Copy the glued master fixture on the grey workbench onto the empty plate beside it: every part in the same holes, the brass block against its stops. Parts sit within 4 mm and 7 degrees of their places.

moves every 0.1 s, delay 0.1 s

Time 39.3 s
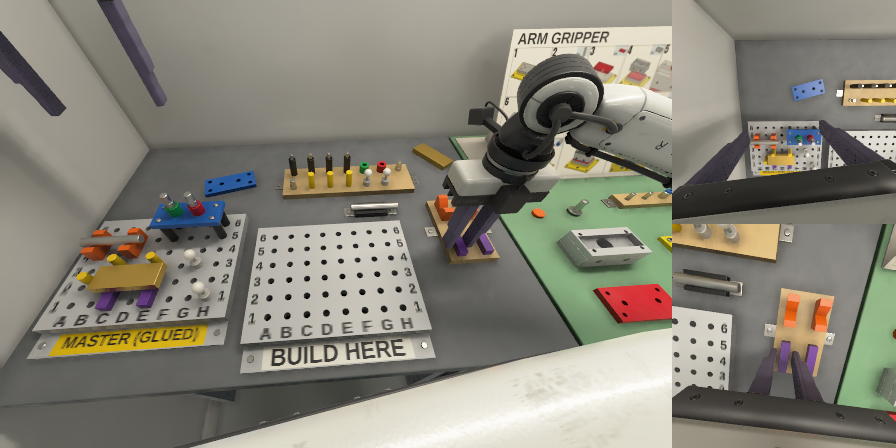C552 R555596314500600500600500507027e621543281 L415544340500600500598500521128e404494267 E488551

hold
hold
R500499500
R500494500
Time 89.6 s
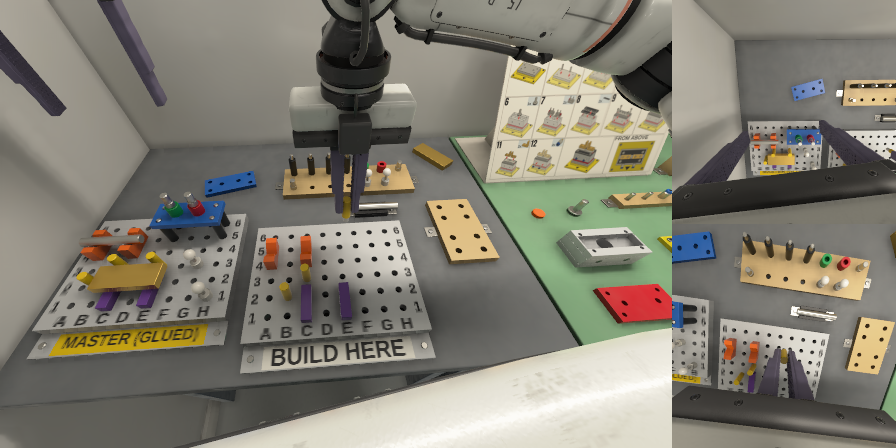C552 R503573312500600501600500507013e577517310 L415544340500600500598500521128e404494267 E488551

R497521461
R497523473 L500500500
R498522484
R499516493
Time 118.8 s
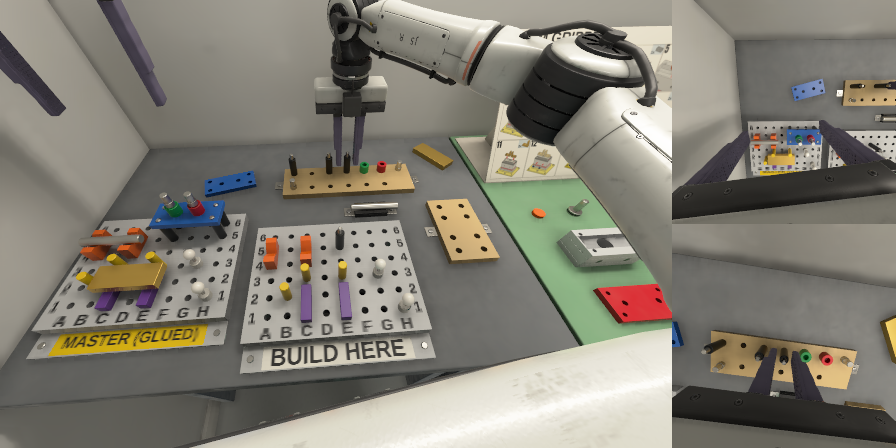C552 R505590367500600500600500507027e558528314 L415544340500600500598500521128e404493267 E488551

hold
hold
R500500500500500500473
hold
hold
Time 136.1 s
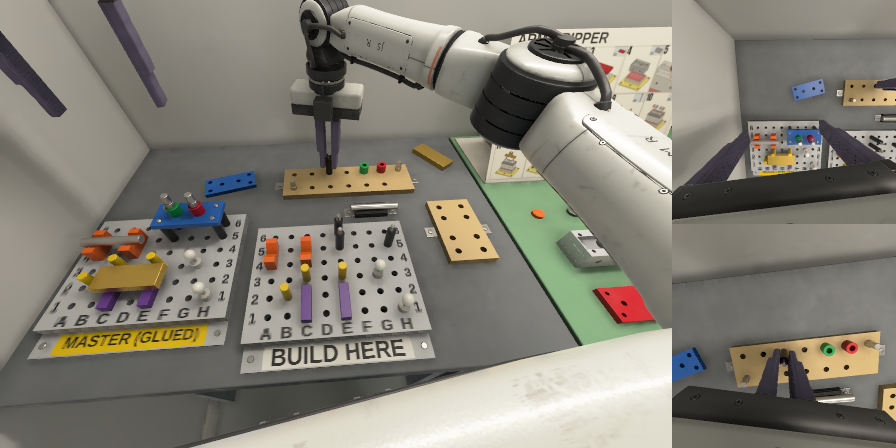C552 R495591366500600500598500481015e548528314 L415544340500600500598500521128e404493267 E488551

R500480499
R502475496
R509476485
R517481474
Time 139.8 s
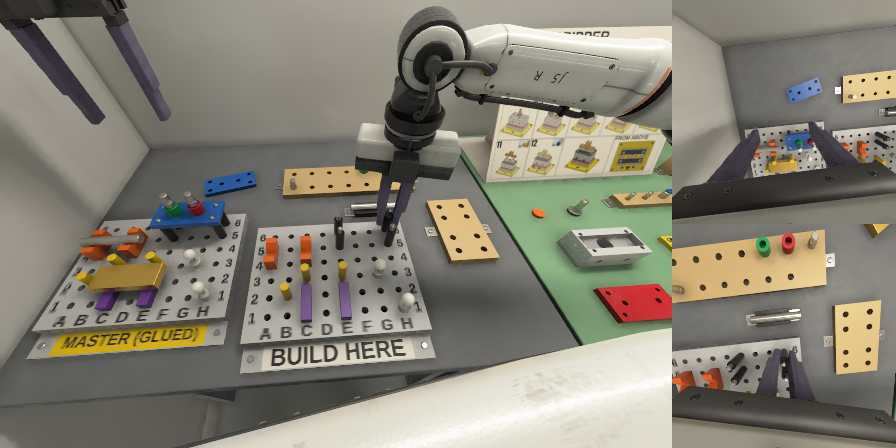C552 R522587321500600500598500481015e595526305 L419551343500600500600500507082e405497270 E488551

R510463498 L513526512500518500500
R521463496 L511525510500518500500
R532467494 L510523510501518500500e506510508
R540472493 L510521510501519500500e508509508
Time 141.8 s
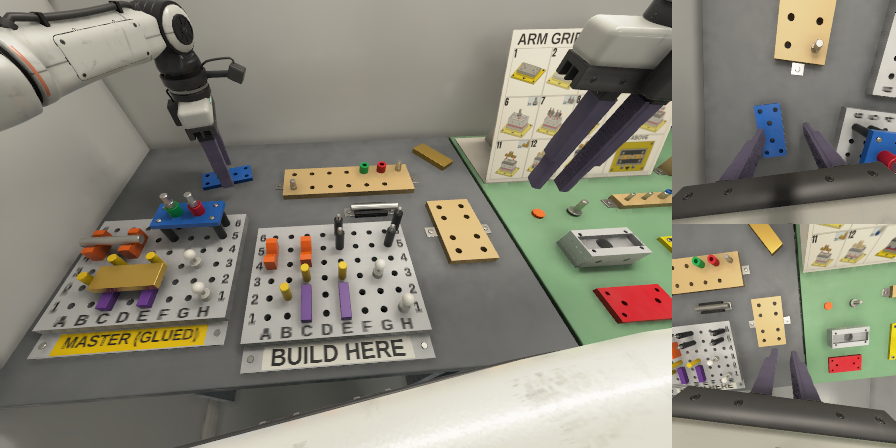C552 R572557312500600500598500481023e626523273 L436592359500600500532500405070e420522286 E488551

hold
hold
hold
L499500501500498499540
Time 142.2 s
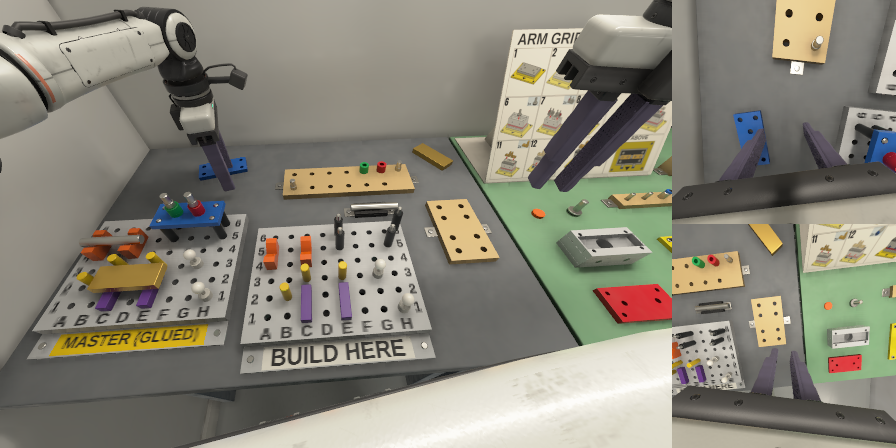C552 R572557312500600500598500481023e626523273 L436594359500600500532500405070e420523286 E488551

L498500503500496499540
L498500505501492499540
L498499506501488498540
L496499507501485497540
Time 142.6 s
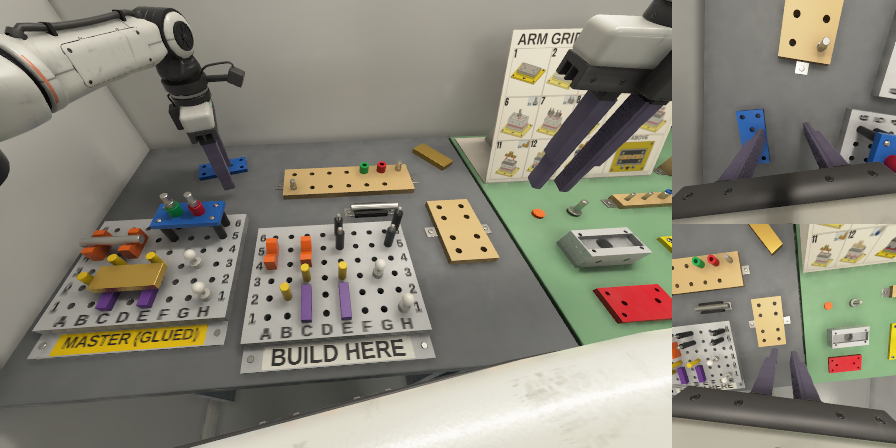C552 R572557312500600500598500481023e626523273 L436594360501600500538500407082e421524286 E488551

L496499508502483497525
L496499508502482498500
L496499507502482498500e500498500
L497499507502482498500e499497499
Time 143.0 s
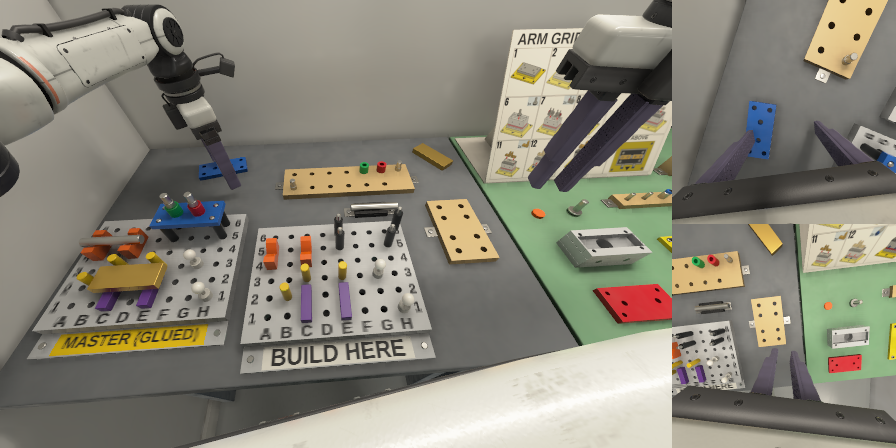C552 R572557312500600500598500481023e626523273 L434593364505600503560500420120e422525287 E488551

L497498508503482498500e496497499
L497499507503482498500
L496499506503483498500
L496499506503483498500
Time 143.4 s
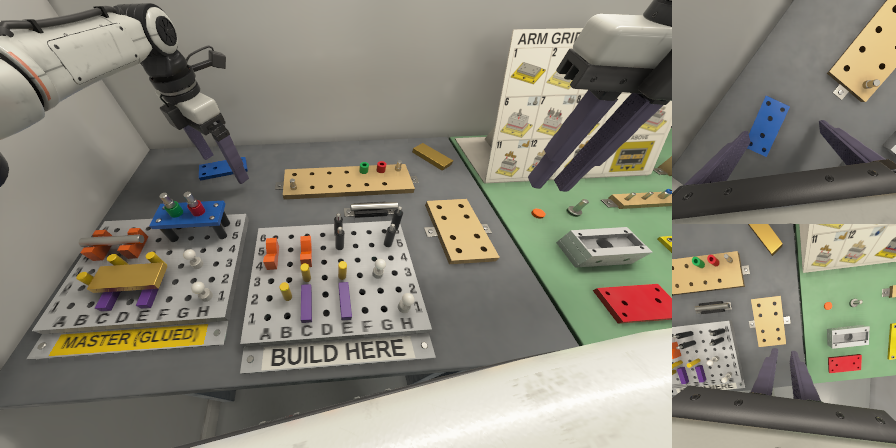C552 R572557312500600500598500481023e626523273 L433593367506599509580500440128e420524286 E488551

L497499506503482498500
L497500506503482499500
L497500506503483499500
L497499506503483499500
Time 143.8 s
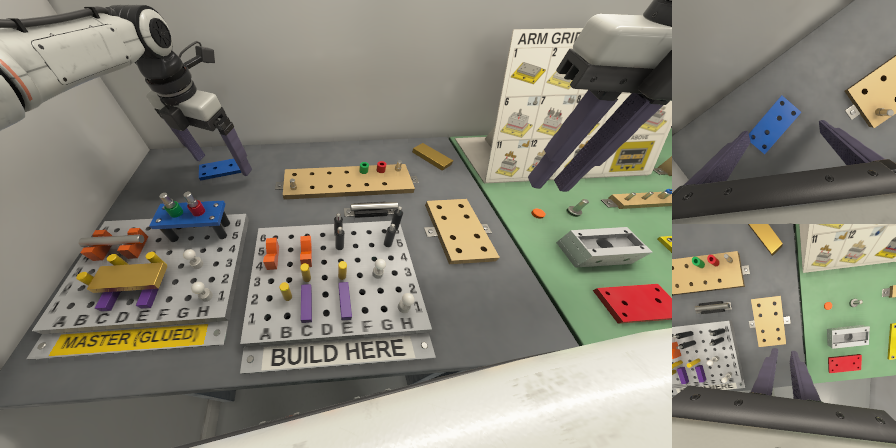C552 R572557312500600500598500481023e626523273 L431593369505599515593500463128e417522285 E488551

L496499506503482499500
L496499505503482499500e498493498
L496500505503482500500
L497500504503483500500
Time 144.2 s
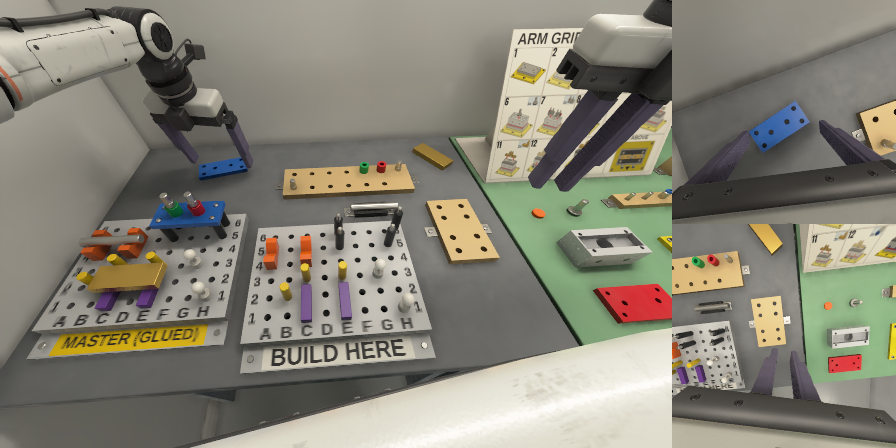C552 R572557312500600500598500481023e626523273 L430592372502598520600500490128e415521284 E488551

L498500504503483500500
L497500504503484500500
L498500502503487500500
L498500502502489501500
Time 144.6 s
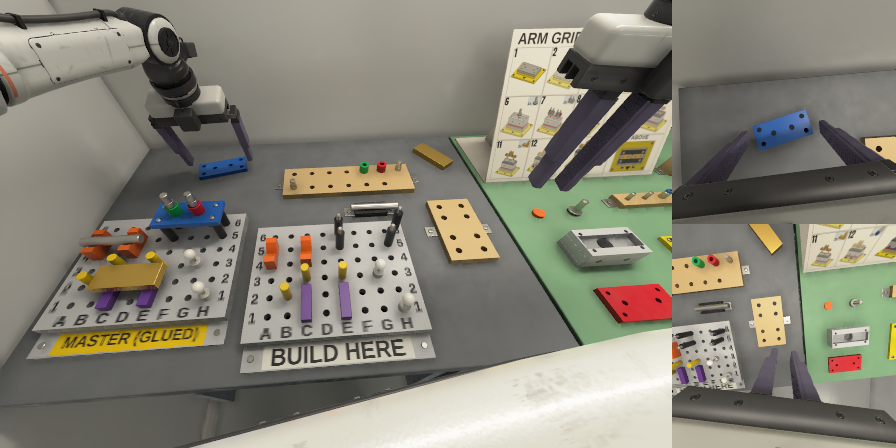C552 R572557312500600500598500481023e626523273 L428592374496597525599500516128e416519284 E488551

L498501501501492501500
L499502500501495500500
L499502500501497500500
hold
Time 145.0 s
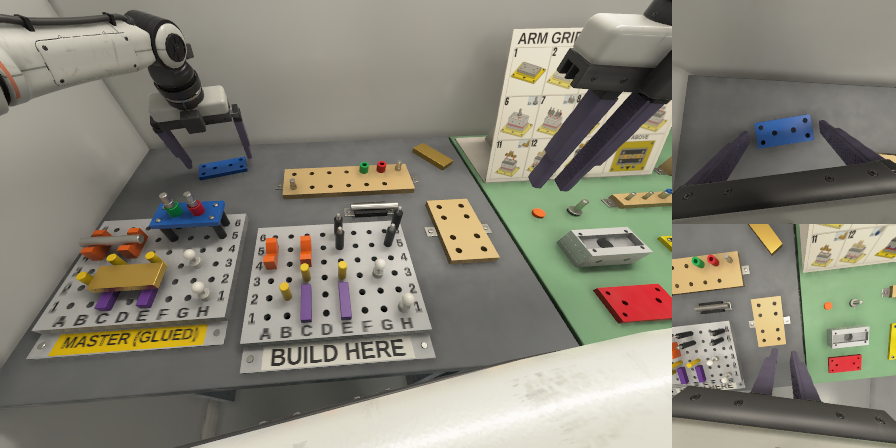C552 R572557312500600500598500481023e626523273 L428593374492596526596500529128e416518284 E488551

hold
hold
L499507501500499500500
L498513501
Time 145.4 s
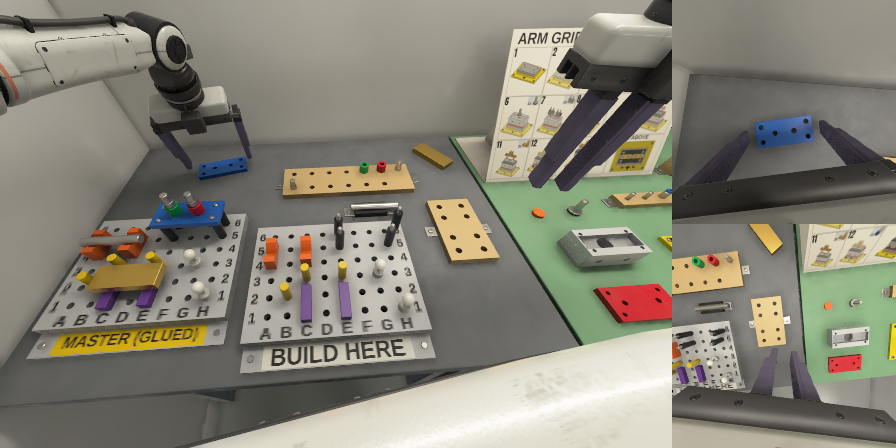C552 R572557312500600500598500481023e626523273 L428593374492596526595500530128e416518284 E488551

L499514501500499500500
L499510501
L500506500
hold
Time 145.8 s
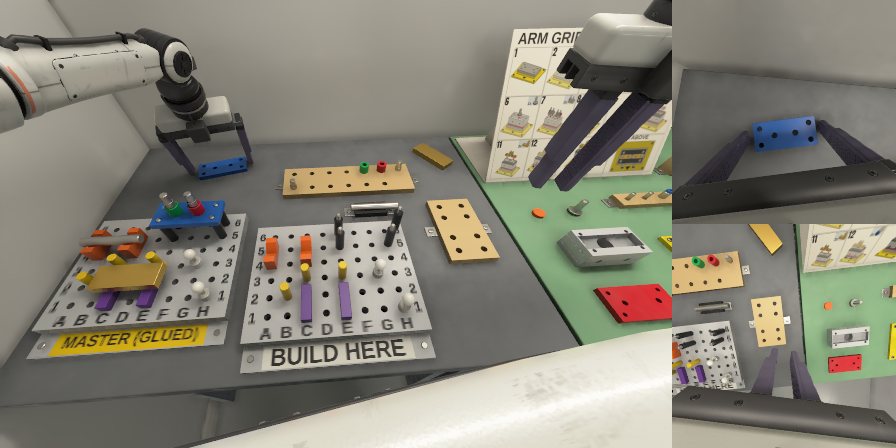C552 R572557312500600500598500481023e626523273 L427598375491596526595500532128e416521285 E488551

hold
L500500500500500500460
L500500500500500500460
L500500500500500500460
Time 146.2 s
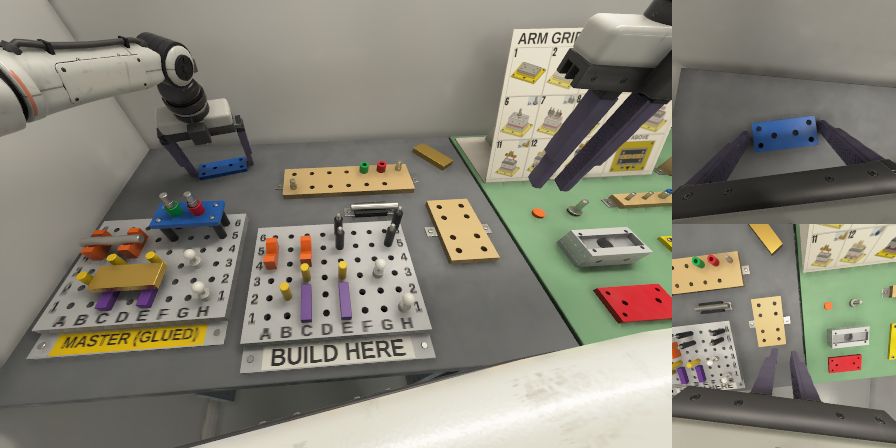C552 R572557312500600500598500481023e626523273 L427599374491596526595500531128e416521285 E488551

L500500500500500500460
L500500500500500500490
L500500500500500500490
L500499500500500500490
L501494500
L503487498500501500500e501489499
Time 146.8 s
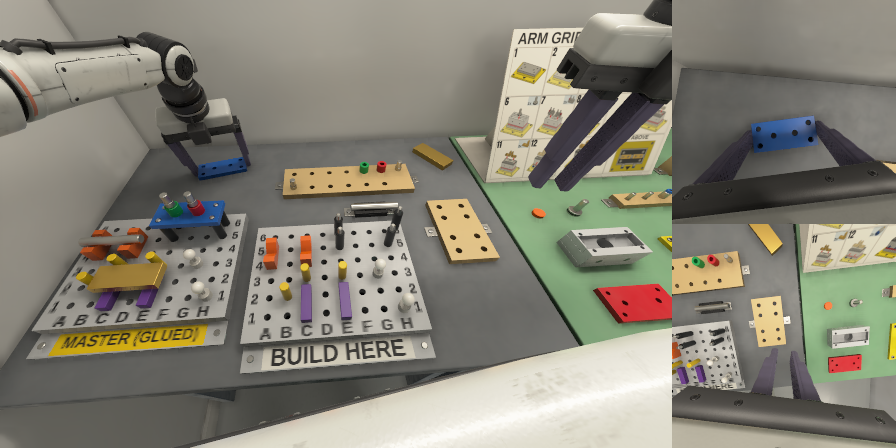C552 R572557312500600500598500481023e626523273 L427599374491596526595500532114e416521285 E488551

L513481491500502500500
L524477484500503500500
L533477477500503500500
L540479473499504500500
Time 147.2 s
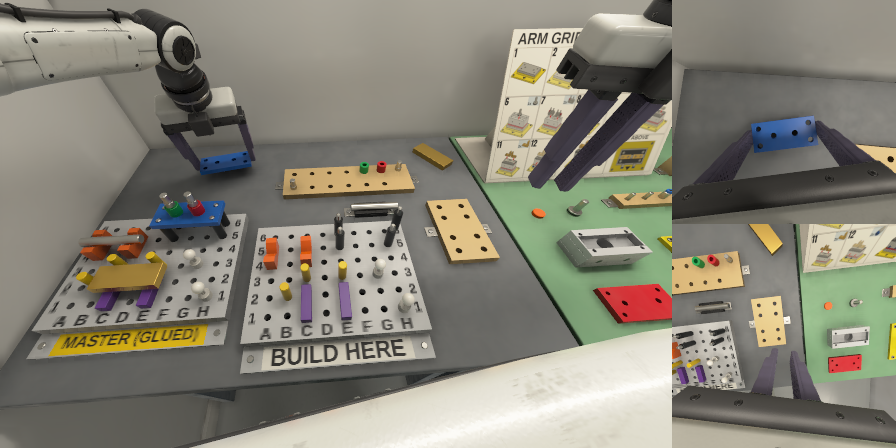C552 R572557312500600500598500481023e626523273 L434590369492596527596500528114e415514282 E488551

L542482471499504500500e503474491
L543483470499503499500e506475492
L544485470499503499500e508479493
L544486470499503500500e511482494
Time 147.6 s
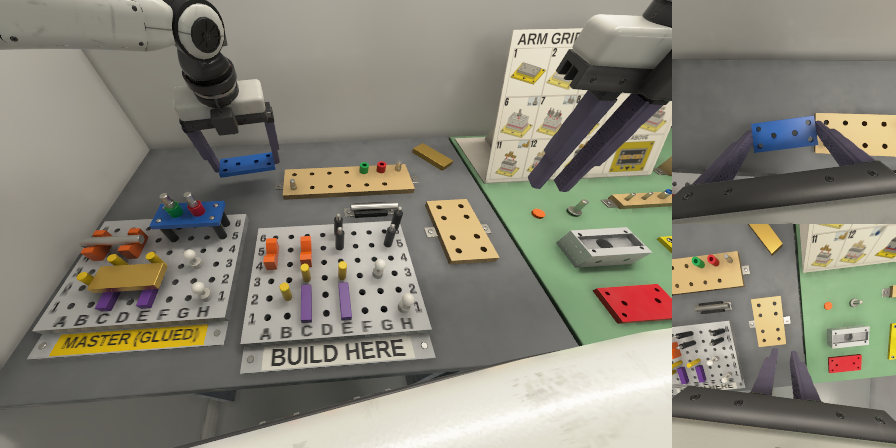C552 R572557312500600500598500481023e626523273 L453583357493596527597500523114e415503278 E488551

L544487470500503500500e514482495
L544488470500504500500e516483495
L545489469499504499500e518485496
L544489470499503499500
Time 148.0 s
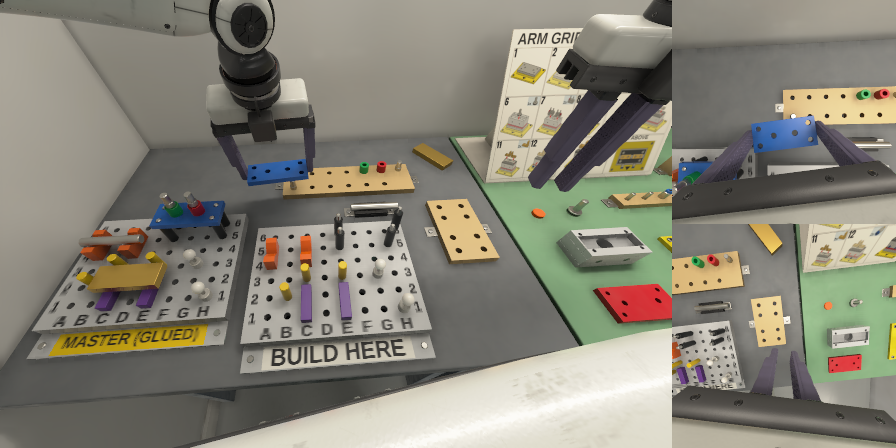C552 R572557312500600500598500481023e626523273 L473577343495596528598500518114e421494276 E488551

L544491470500503500500
L545492469500504500500
L544494470500504500500
L543496471499503500500e527492497
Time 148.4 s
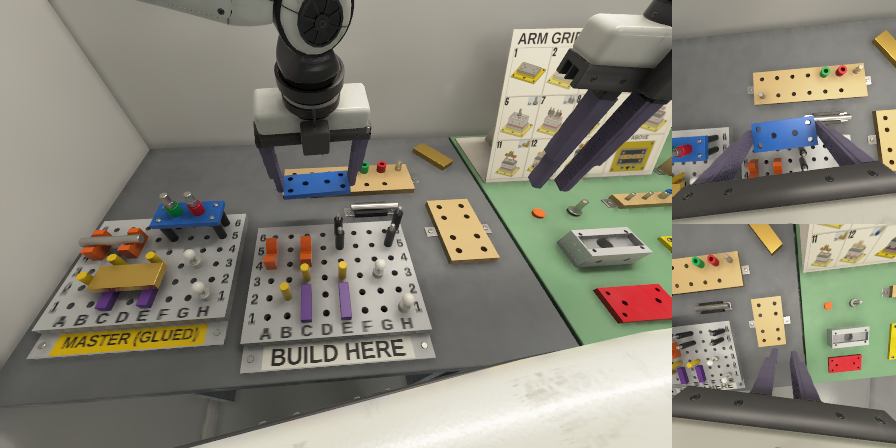C552 R572557312500600500598500481023e626523273 L492573330496596528599500513114e431489275 E488551

L539499473499503499500e527493497
L533503477500503499500
L524508483500503499500
L516512490500503500500
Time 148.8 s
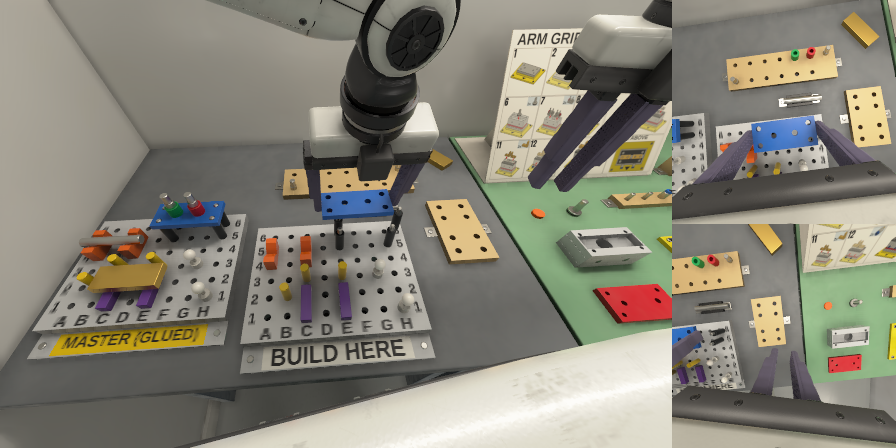C552 R572557312500600500598500481023e626523273 L508574319497596528600500509114e442487273 E488551

L508512495
L502509498
L499504500
hold
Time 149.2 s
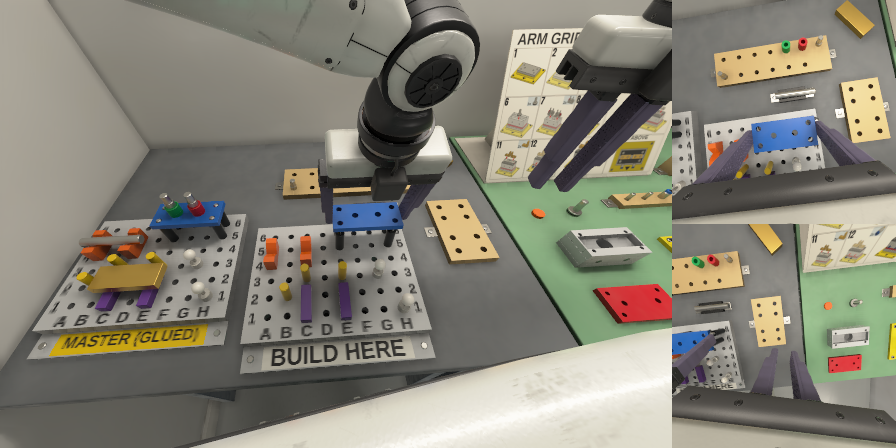C552 R572557312500600500598500481023e626524273 L511578317498596528600500507114e446488274 E488551

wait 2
L500501500
L500501501
L500502501
L500504501
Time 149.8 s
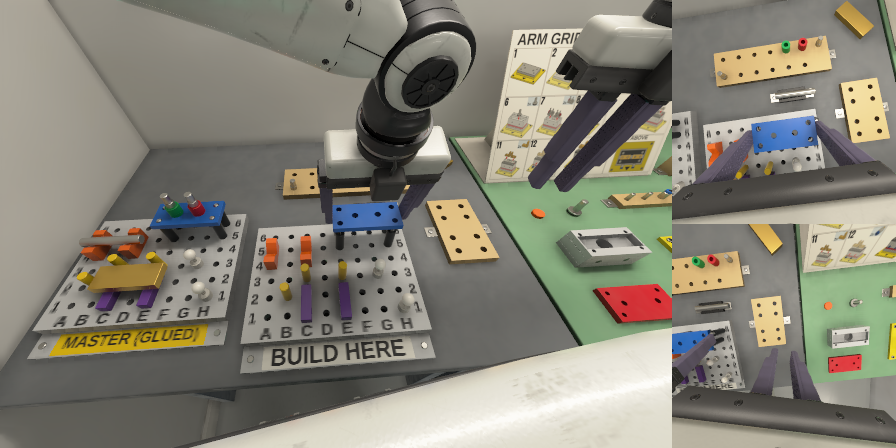C552 R572557312500600500598500481023e626524273 L511578317499596528600499507114e445488275 E488551

L499506500
L499508499
L498510499
L500500501500500500500
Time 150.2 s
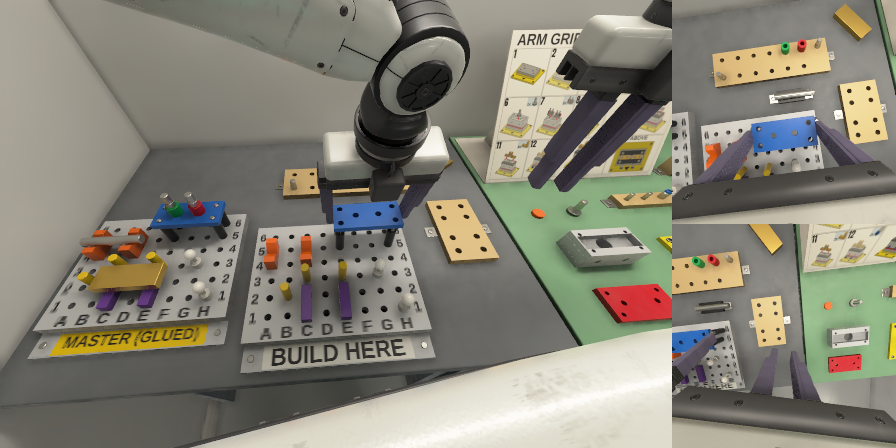C552 R572557312500600500598500481023e626524273 L512579317500596529600497507114e445488275 E488551

L499500499499500502500
hold
hold
L499501500
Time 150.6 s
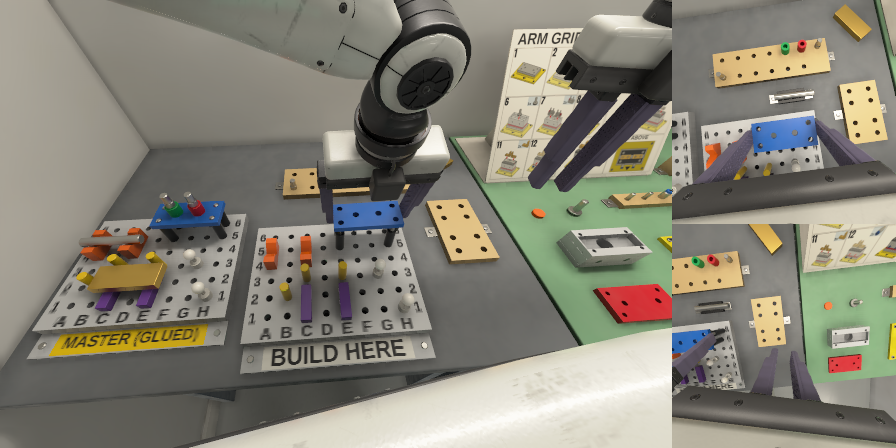C552 R572557312500600500598500481023e626524273 L512579317500596529600498507114e445488275 E488551

hold
L499501500499500501500
L498501499499500502500
L497501500
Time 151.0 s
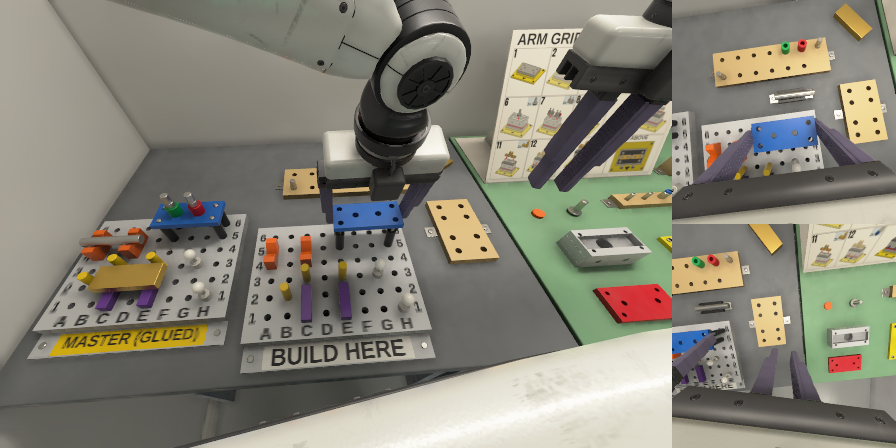C552 R572557312500600500598500481023e626524273 L511579317500596528600498507114e445489275 E488551

L497501500
hold
L498501500
L498500500
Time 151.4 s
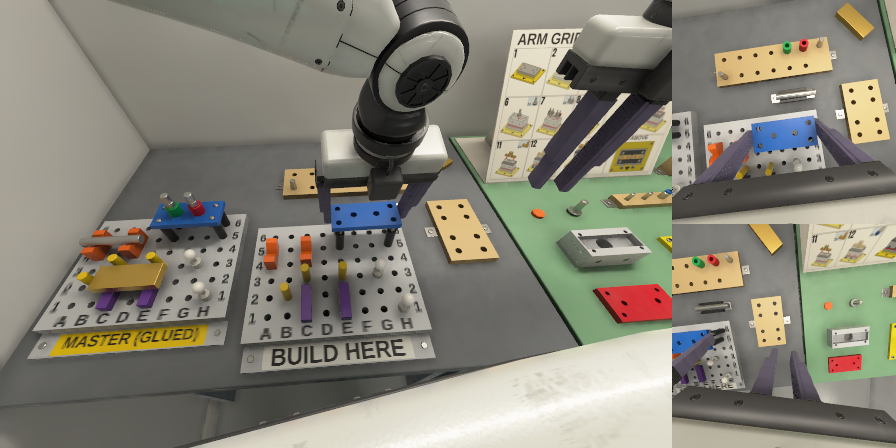C552 R572557312500600500598500481023e626523273 L511578317499596528600499507114e444488275 E488551

L498499500
L498497500
L498495500
L497493500
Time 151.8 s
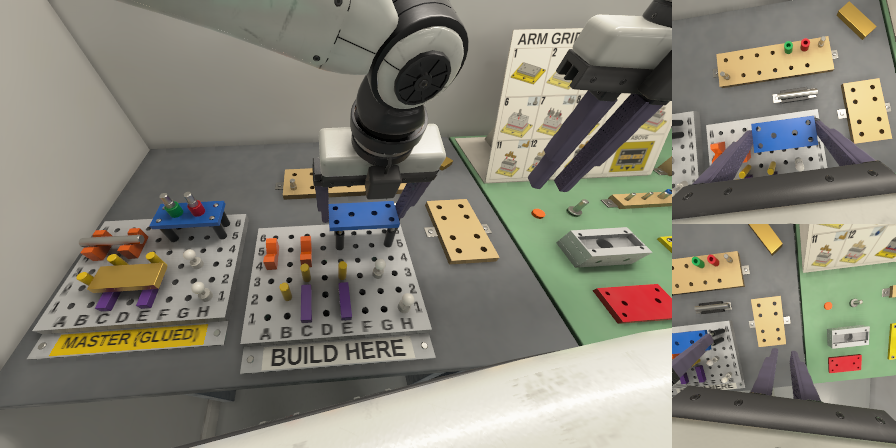C552 R572557312500600500598500481023e626523273 L510578317498596528600500507114e444488275 E488551

L495490499
L494487499
L493487499
L492488499
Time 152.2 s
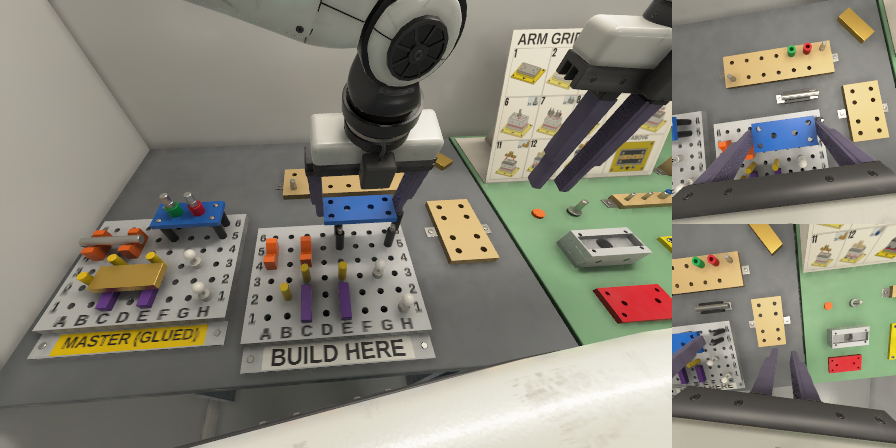C552 R572557312500600500598500481023e626523273 L507573317499596528600499507114e441487274 E488551

L493492499500500501500
hold
hold
L500499501
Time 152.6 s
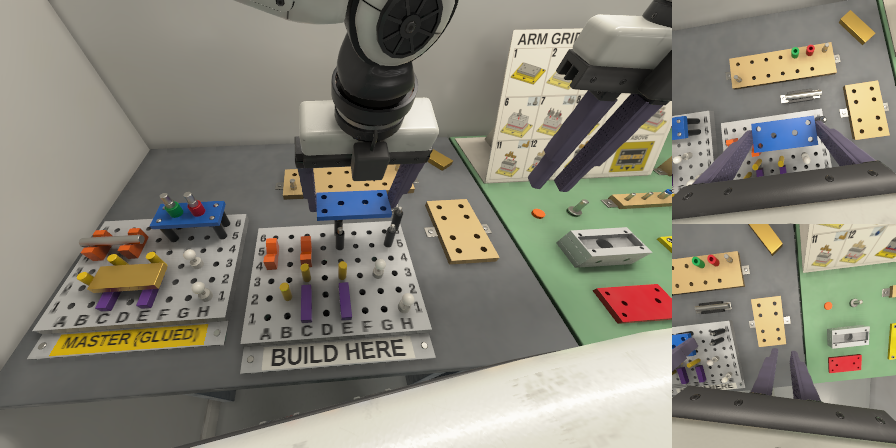C552 R572557312500600500598500481023e626523273 L505571316498596528600500507114e439485272 E488551

hold
hold
hold
R499500500500500500509 L499500500
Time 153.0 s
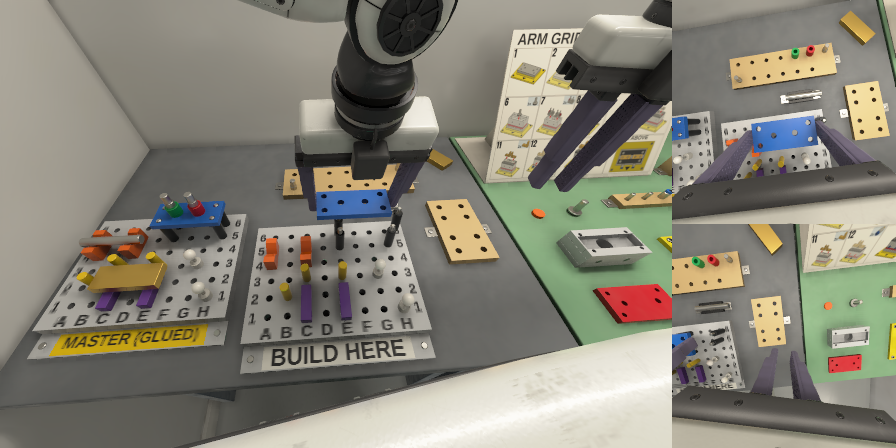C552 R572557312500600500598500481023e626523273 L505571317498596528600500507114e439485272 E488551

R494501501 L494499499
R487503502 L487498499e488495496
R475505504 L474496498e477493493
R464507506 L462494497e466494490
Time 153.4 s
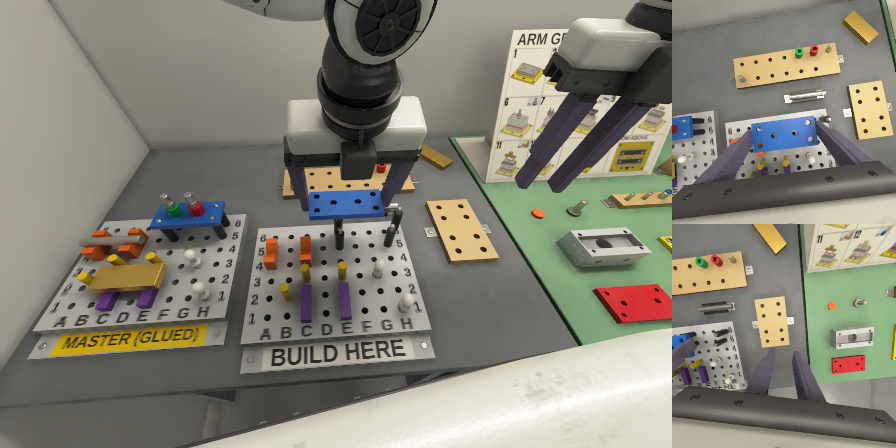C552 R567558313500600500598500481032e625523275 L501570316498596528600500507114e436485272 E488551

R455509508 L453493497e458496486
R450511509 L450493496499500500500e455498483
R449513509 L453493496e459499483
R451514509 L458494496e465501483
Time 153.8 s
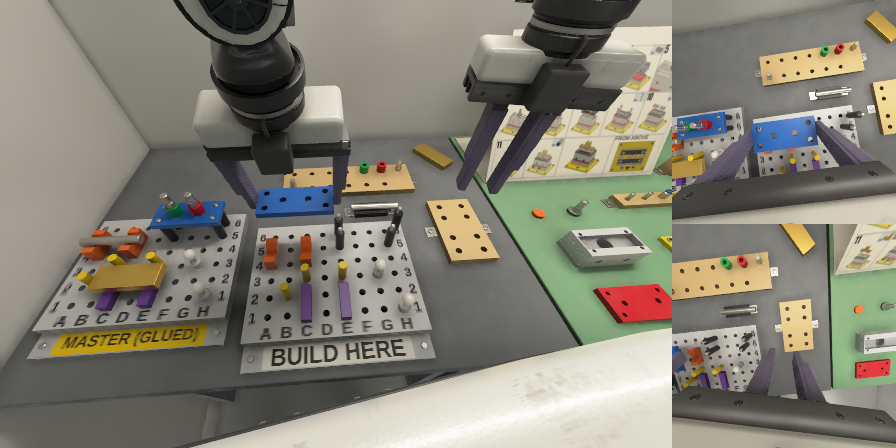C552 R547563316501600500598499481032e615519288 L481567315499596528600499507114e419482266 E488551

R456515508 L466496497
R463516507 L474497498
R473517505 L483498499
R482517503 L490500499
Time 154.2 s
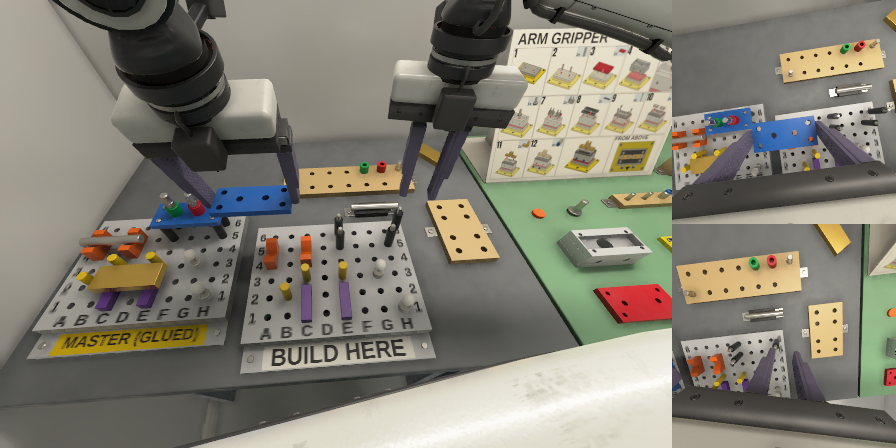C552 R529569320501600499598499481032e601517300 L467566314498596527600500507114e405484259 E488551

R491513502 L496500499
R498509501 L499500500
R500505500
hold
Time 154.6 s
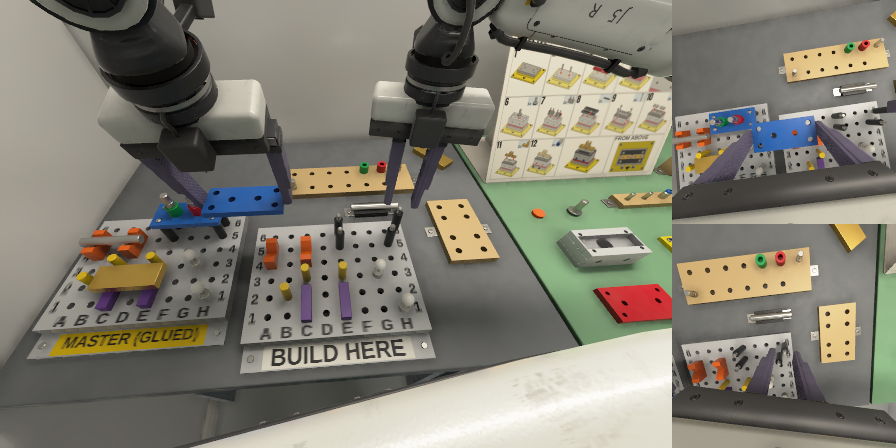C552 R526575320500600500598500481032e597519302 L465566314498596527600500507114e403484258 E488551

hold
R501507499
R502515499
R501521500
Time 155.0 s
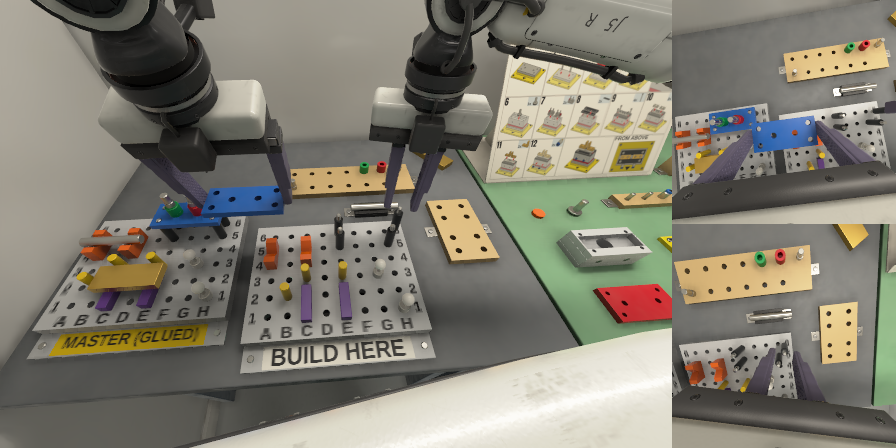C552 R526577320500600500598500481032e598520302 L465566314498596527600500507114e403484258 E488551

R500524500e503508500
R500520500e502506500
R500513500e501504500
R500506500
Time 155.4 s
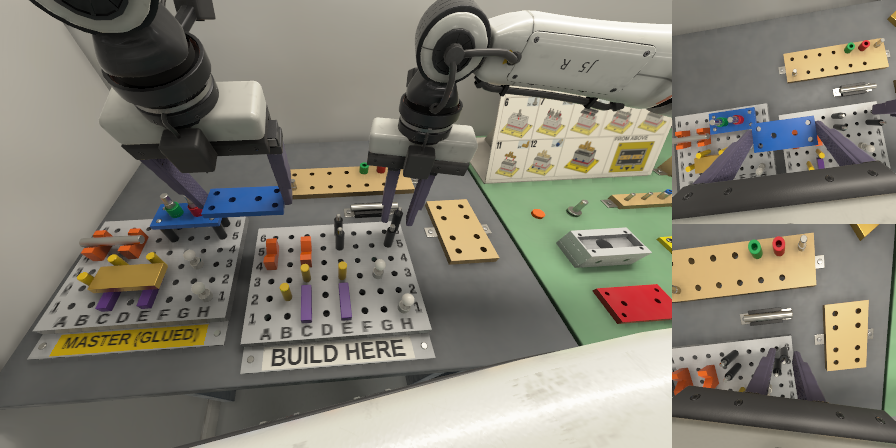C552 R526586320500600500598500481032e599524302 L465566314498596527600500507114e403484258 E488551

hold
hold
R500499500500500500468
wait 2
R500500500
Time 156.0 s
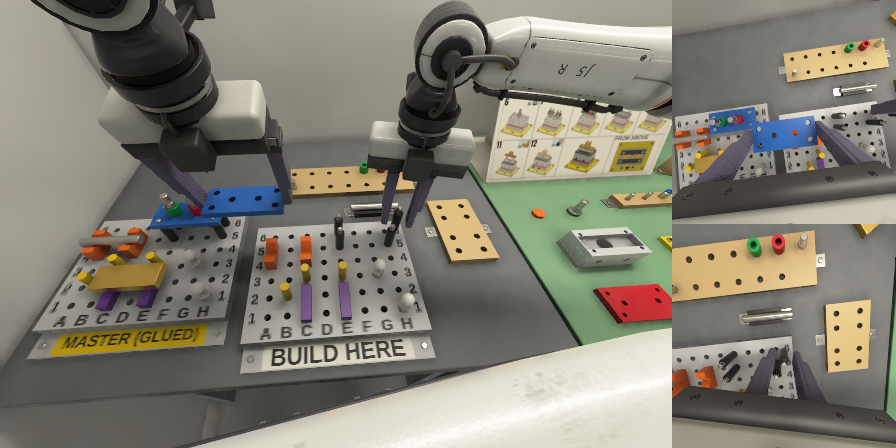C552 R526587320500600500598500481032e599524302 L465566314498596527600500507114e403484258 E488551

hold
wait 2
R499498500
R498496500
R494496500
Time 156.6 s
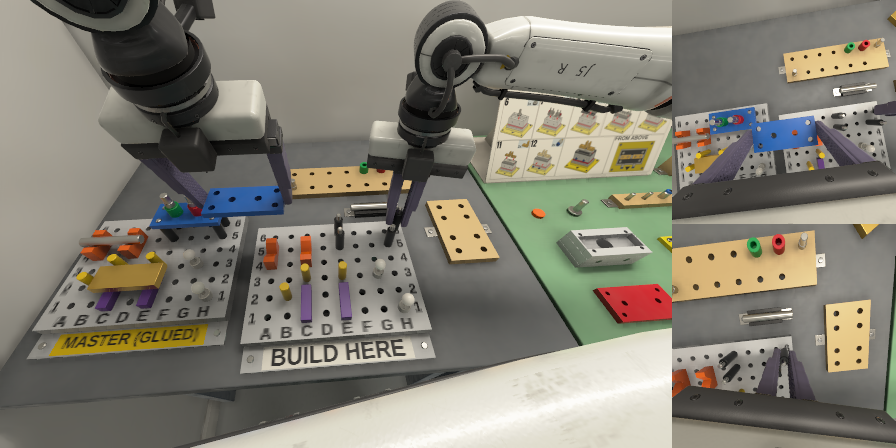C552 R526587320500600500598500481015e599524302 L465566314498596527600500507114e403484258 E488551

R490498501
R491499501
R494501500
hold
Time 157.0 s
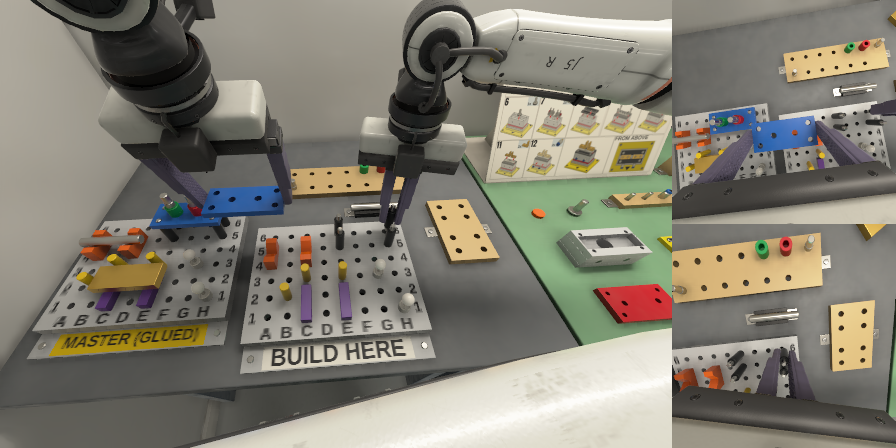C552 R523586320501600500598499481015e596523304 L465566314498596527600500507114e403484258 E488551

hold
hold
R500501500
R500503500
R500504500
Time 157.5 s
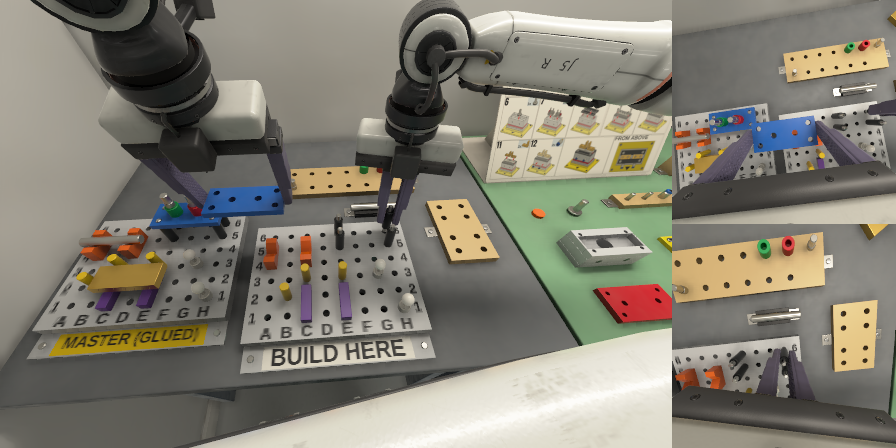C552 R522586320500600500598500481015e595523304 L465566314498596527600500507114e403484258 E488551

R500504500
R500504500
R500504500
R500504500
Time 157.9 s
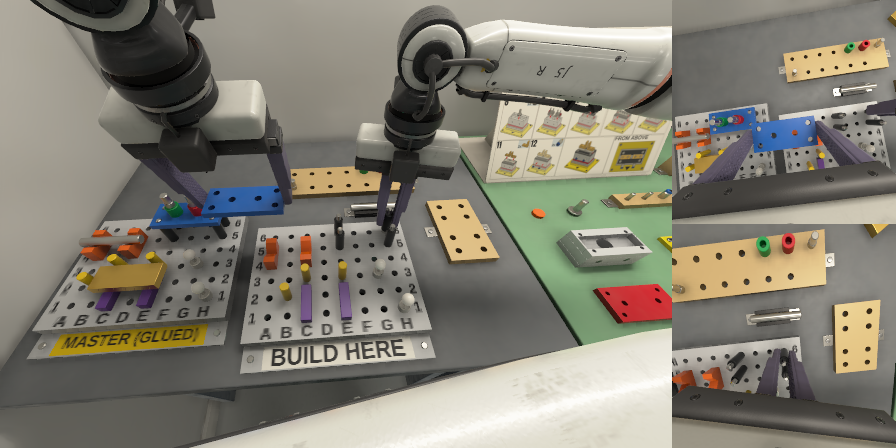C552 R522588320500600500598500481015e595524304 L465566314498596527600500507114e403484258 E488551

R500504500
R500503500
hold
hold
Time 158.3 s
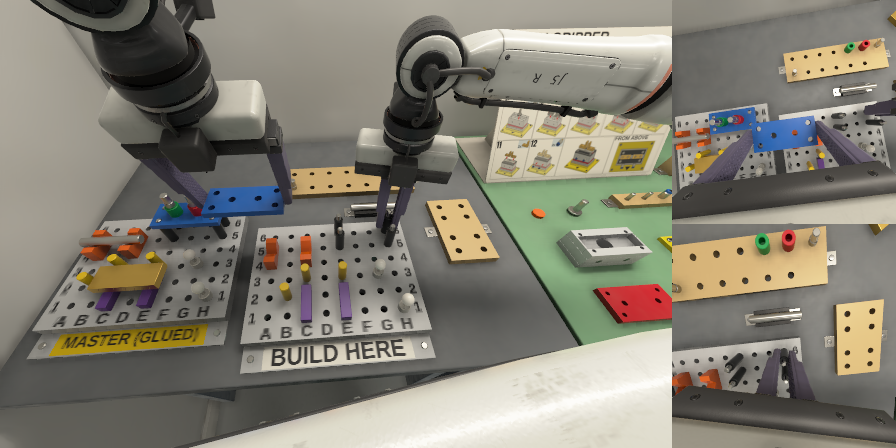C552 R522590320500600500598500481015e595525305 L465566314498596527600500507114e403484258 E488551

R500500500500500500510
R500500500500500500508
hold
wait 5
R500495499
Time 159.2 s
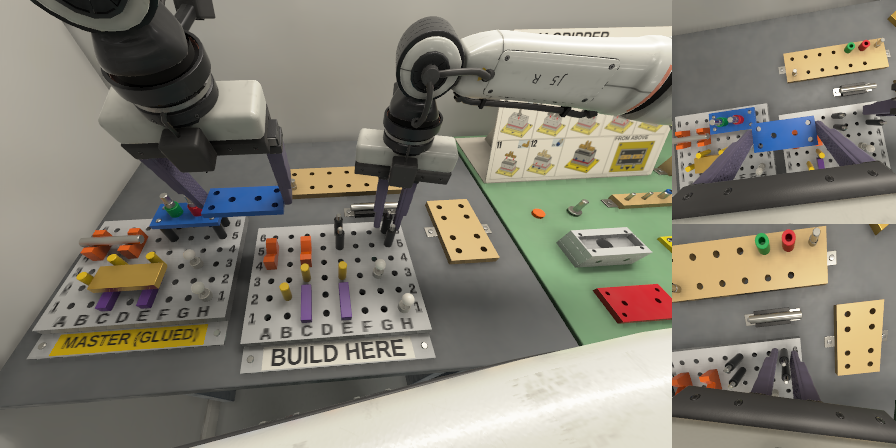C552 R522590320500600500598500481023e595525305 L465566314498596527600500507114e403484258 E488551

R500488499
R500477500
R502468500
R510463499
